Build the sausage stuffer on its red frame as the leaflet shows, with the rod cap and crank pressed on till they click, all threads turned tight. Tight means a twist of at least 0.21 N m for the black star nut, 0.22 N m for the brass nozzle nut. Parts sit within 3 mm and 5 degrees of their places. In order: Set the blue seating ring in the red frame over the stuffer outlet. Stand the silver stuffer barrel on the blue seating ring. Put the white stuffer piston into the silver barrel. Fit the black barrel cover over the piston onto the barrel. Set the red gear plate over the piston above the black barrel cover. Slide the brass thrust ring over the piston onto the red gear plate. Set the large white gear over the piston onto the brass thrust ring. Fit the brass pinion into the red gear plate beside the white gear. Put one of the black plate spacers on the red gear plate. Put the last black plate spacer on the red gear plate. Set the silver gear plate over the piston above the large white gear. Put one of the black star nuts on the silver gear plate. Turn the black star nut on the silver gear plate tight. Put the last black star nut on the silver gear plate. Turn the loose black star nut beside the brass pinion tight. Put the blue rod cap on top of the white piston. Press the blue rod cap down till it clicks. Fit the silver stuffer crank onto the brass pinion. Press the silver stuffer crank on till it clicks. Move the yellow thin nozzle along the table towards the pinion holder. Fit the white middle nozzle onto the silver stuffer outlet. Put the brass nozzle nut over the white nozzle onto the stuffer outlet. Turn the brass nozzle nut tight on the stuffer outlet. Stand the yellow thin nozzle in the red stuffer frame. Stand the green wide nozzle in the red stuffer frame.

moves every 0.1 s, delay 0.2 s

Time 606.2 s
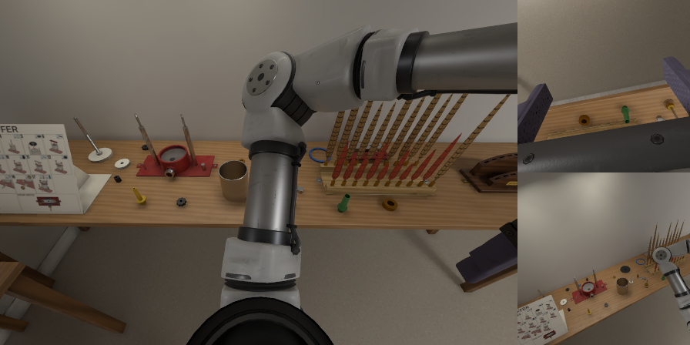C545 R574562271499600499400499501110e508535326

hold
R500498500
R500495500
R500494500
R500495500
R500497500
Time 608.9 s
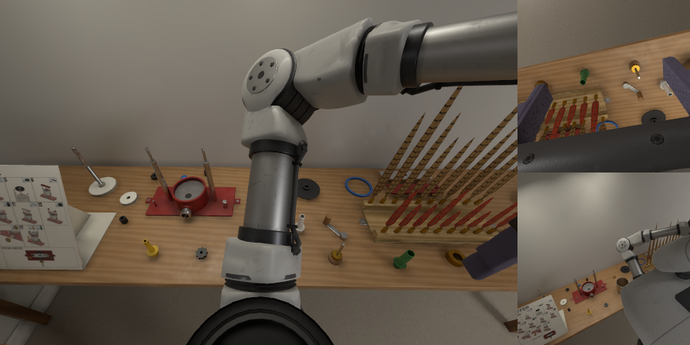C545 R574559271499600499400500501110e508534326

hold
hold
R499496502
R498495507500501500500
R496502516500502500500
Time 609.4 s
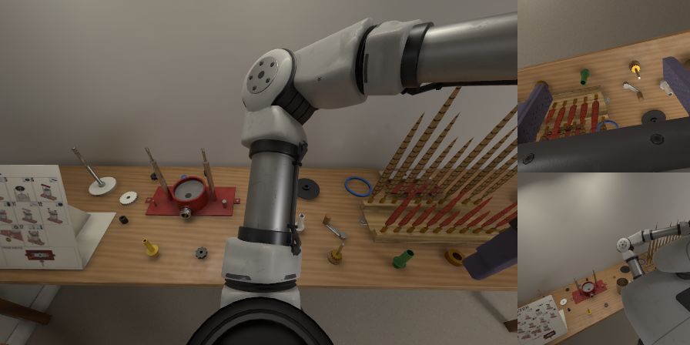C545 R574559271499600499400499501110e508534326

R494513525500503500460
R492524536500505500460e479527514
R490529543500506500460e464521510
R489531545500506500500e454510503
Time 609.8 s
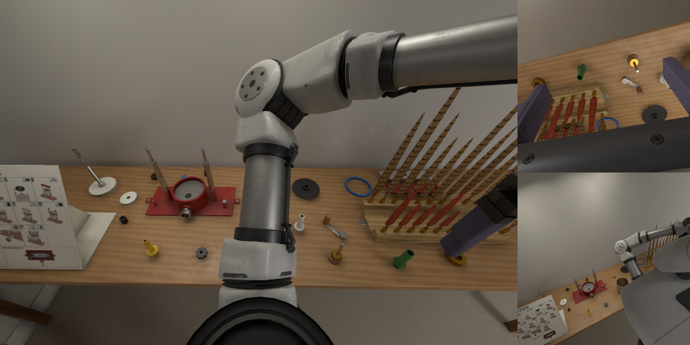C545 R572561279499600499400500505110e505537328

R488531545501506500500e457511501
R489531546501506500460e462511499
R489531547500506500465e466514499
R489531546500506500500e468509496
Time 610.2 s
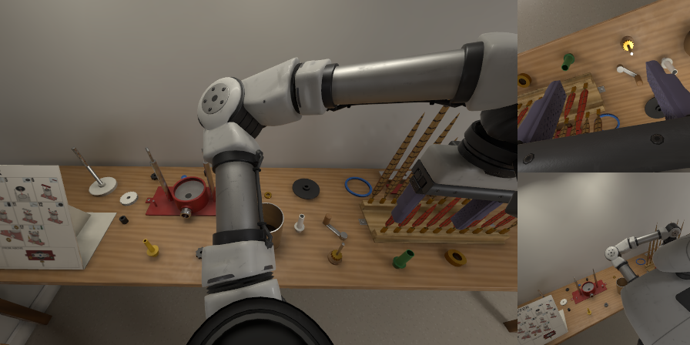C545 R567576301500600499401500515070e486546331

R489531546501506500500e473512497
R489531546501506500500e476510496
R489531546500506500500e479508496
R489531546500506500500e483513498
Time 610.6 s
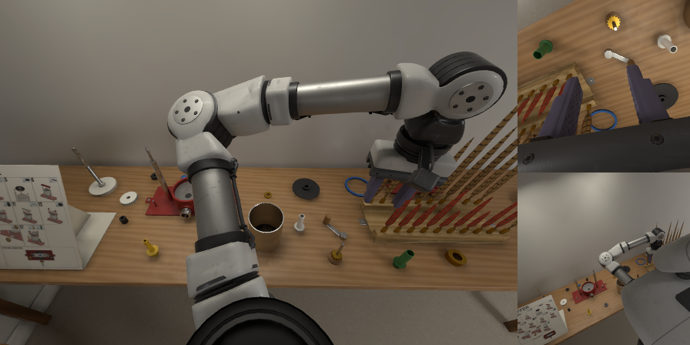C545 R563588318500600499403500523045e476550330

R489531546501506500500e487519501
R489532546501506500500
R490531546501506500500
R490531546501506500500
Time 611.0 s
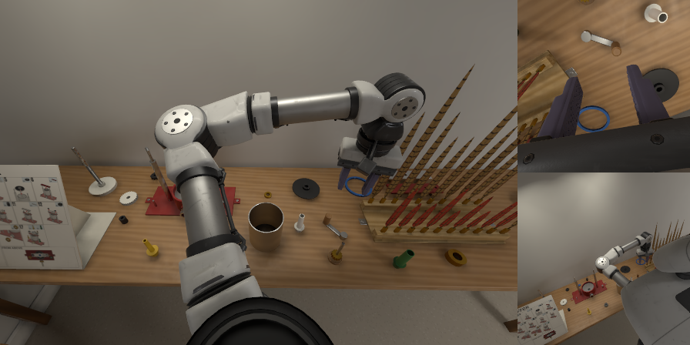C545 R558601337499600499405500531045e469556329

R489531546501506500500
R489531546500506500500
R490531546500506499500
R492532546501506499500
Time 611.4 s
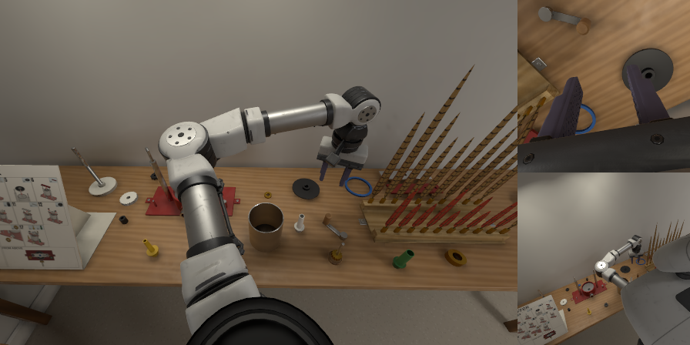C545 R553614357499600500408500539045e467565330

R495532546501506500500
R508531542501506500500
R524530535500505500500
R541524522
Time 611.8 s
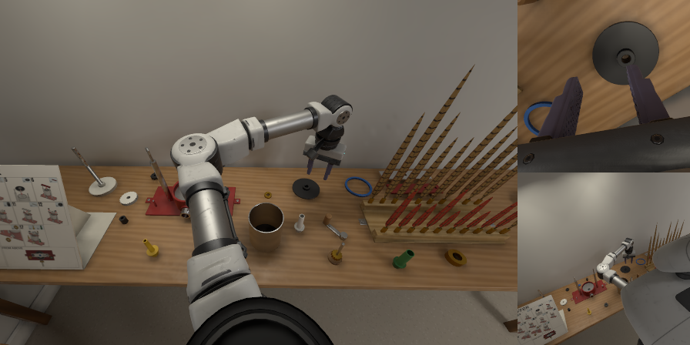C545 R551630378500600500412500548045e472574333

R551518510501501500500
R557513503
R559511500
R559511498500500500500
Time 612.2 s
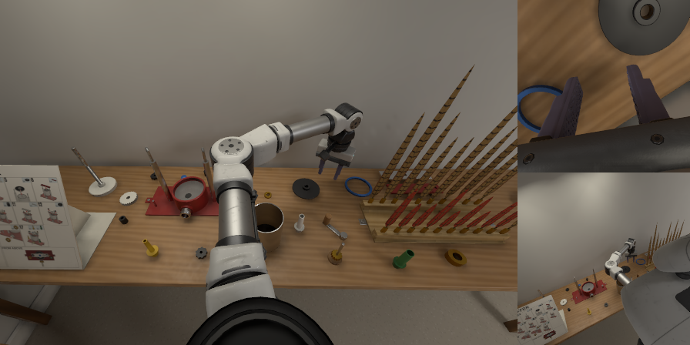C545 R570638384500600500414500551045e492578338

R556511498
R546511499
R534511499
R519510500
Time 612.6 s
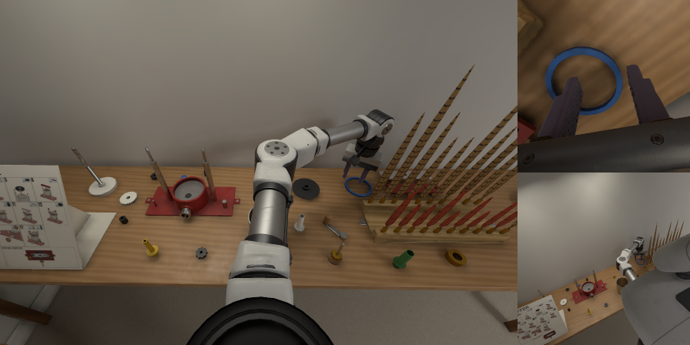C545 R592643384499600500414500551045e514580337

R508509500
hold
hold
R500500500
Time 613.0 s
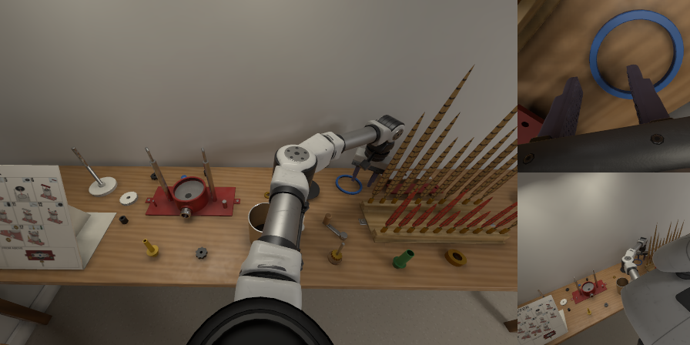C545 R597646384500600500414500551045e520582336

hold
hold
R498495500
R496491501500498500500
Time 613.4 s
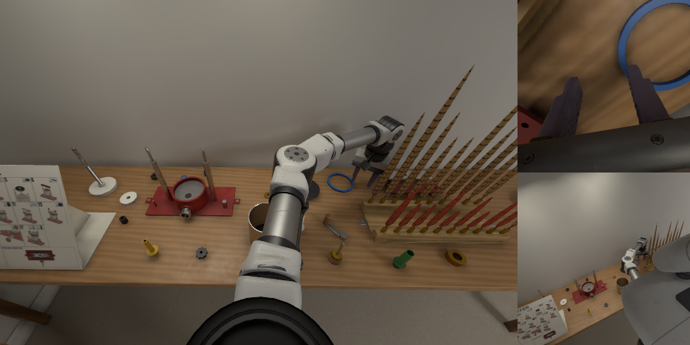C545 R597646384500600500414500551045e520582336

R488492505500494500500
R480496508500491500500
R473498511500488500500
R470499512500486500500
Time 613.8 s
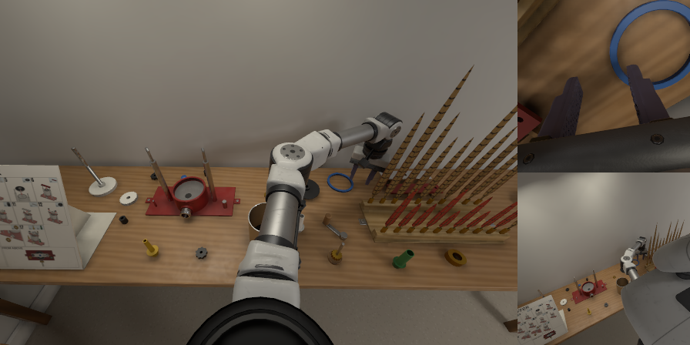C545 R592644386500600500410500544045e516581337

R474503510500488500500
R482506507500491500500
R491508504
R496507502
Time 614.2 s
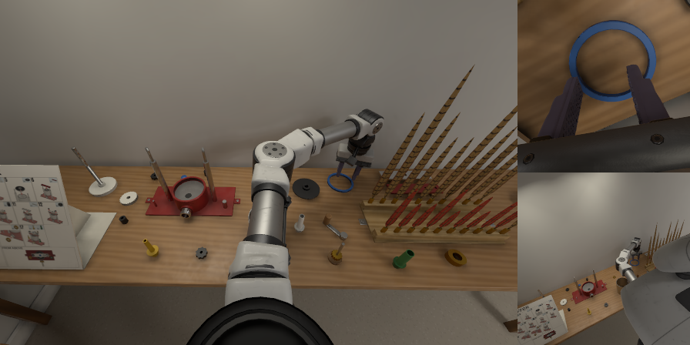C545 R583644389500600500405500530045e509581338

R499505500
hold
hold
hold
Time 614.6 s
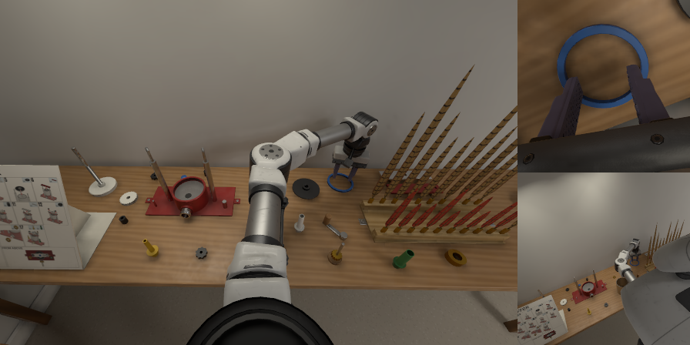C545 R581647390500600500404500528045e507582338

hold
R501504501
R502509502499499500500
R502514502
R501515502
R500513501
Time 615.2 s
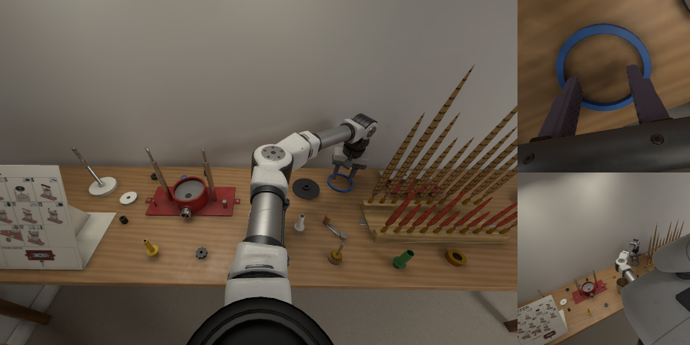C545 R582650391500600499404500527045e508584338

R500509500500500499521
hold
R500501500
hold
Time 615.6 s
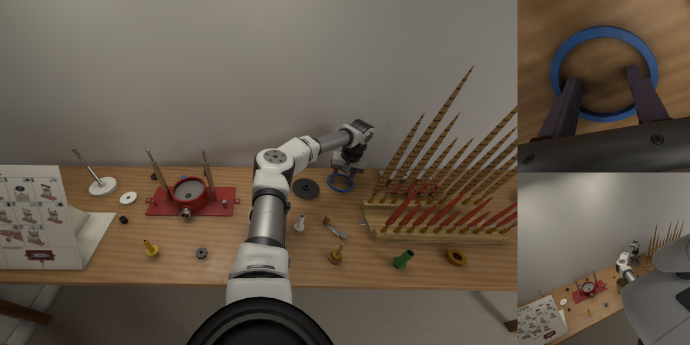C545 R582654391501600499404501527045e509586337

hold
hold
hold
hold
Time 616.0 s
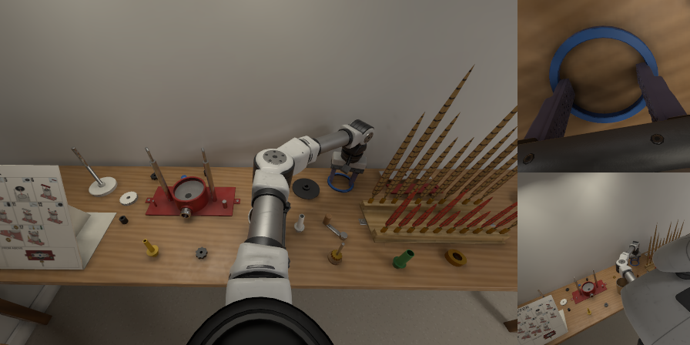C545 R582654391501600499404501527062e509586337

R500494501
R499487501
R493476500
R483471500501499500500e479488502
R468474500501498500500e465492501
R454481500500497500500e454494499
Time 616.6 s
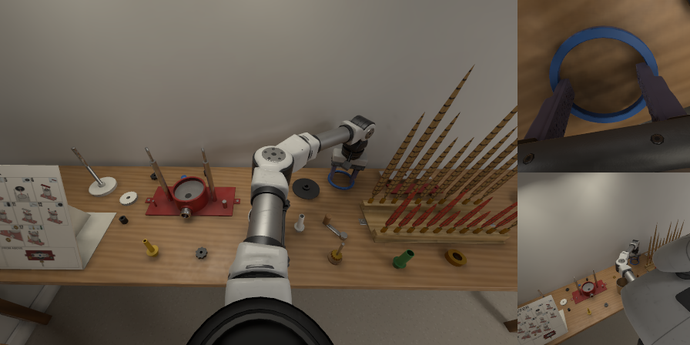C545 R580647391501600500404501527062e504582338

R447486500499497500500e451492497
R446488500499497500500e451493495
R446488500500497500500
R446488500500497500500
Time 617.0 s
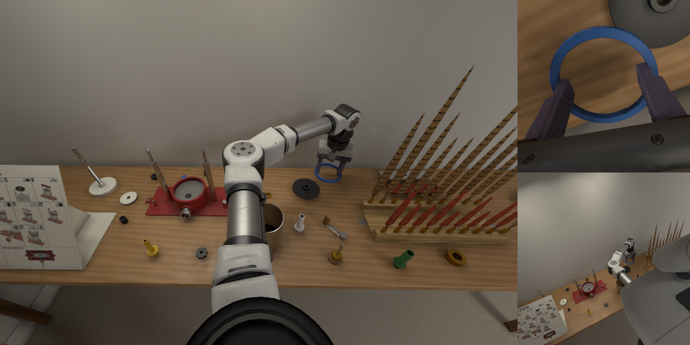C545 R561639391501600500403501523062e485578337

R446489500499497500500
R446488501499496500500
R446487501500496500500
R446487500500497500500
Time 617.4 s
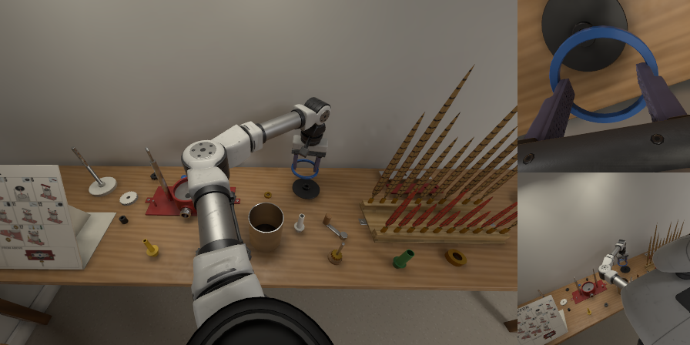C545 R538634391501600500402501518062e466576331

R446488500500497500500
R446489500499497501500
R447488500499497501500
R447488500500496500500
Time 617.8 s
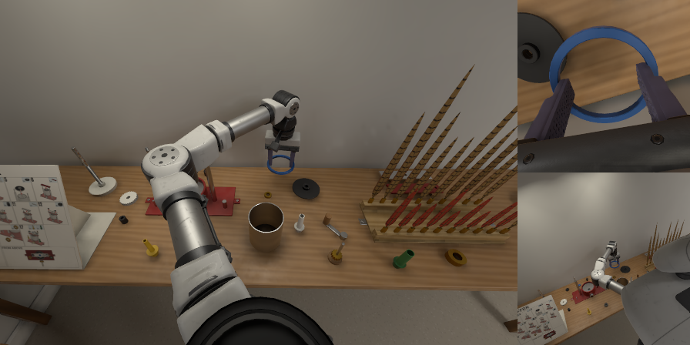C545 R518630391501600500401501514062e455574325

R446488500500496500500
R446489500500497500500
R446489500500497500500
R446489500500497500500
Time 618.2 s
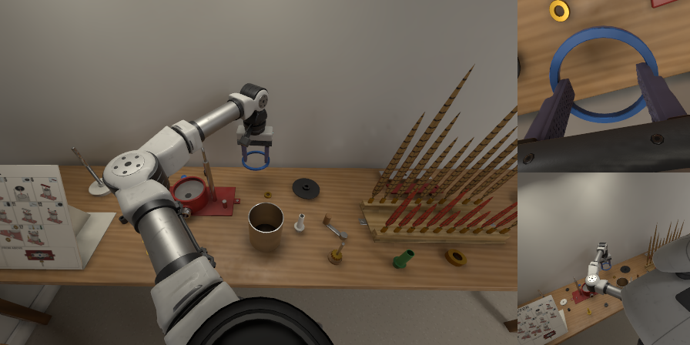C545 R493624392501600500400501508062e441571315

R446489498500497500500e483497483
R447490495500497500500e483498482
R447494489500497500500e480501477
R449498482
